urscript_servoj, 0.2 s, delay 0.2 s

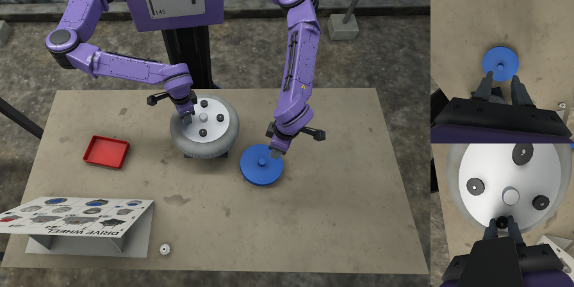R joints 91 19 87 90 -56 -107 -2, 492 -11 166, 1 -1 -100, 95 30 0, 26. L joints 109 25 53 52 -29 -95 -74, 658 268 199, 0 0 -100, 86 -51 0, 40. Torso joints 729. Base. Camera 968 68 957, -42 1 -91, 11 99 -3
servoj([1.5915, 0.3352, 1.5212, 1.5775, -0.9697, -1.8637, -0.0395]) # right
rq_move(185) # right
servoj([1.8965, 0.4355, 0.9185, 0.8992, -0.5142, -1.6577, -1.2977]) # left
rq_move(146) # left
set_torso([0.729])
set_base([0.000, 0.000, 0.0000])

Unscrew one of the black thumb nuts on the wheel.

servoj([1.4407, 0.3254, 1.6908, 1.5841, -1.0206, -2.0287, -1.0200]) # right
rq_move(255) # right
servoj([1.8176, 0.4907, 1.1220, 0.9126, -0.6581, -1.7395, -2.2844]) # left
set_base([0.000, 0.000, 0.0007])
